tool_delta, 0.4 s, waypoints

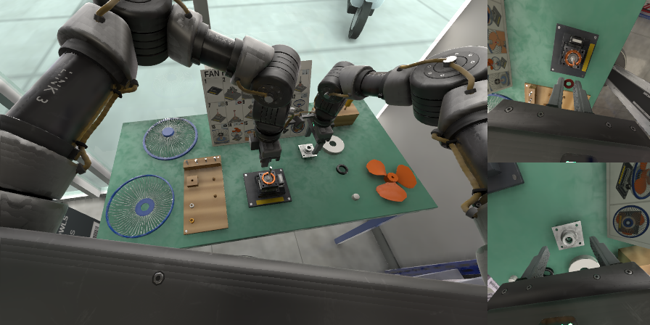R 266 622 482, 0 100 0, -15 0 99, 78. L 60 506 328, 0 100 0, 15 0 -99, 19. Camera 696, 0 85 53, 100 0 0

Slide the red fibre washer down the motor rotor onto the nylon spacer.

R500500500500500500500 L525507502500500500481
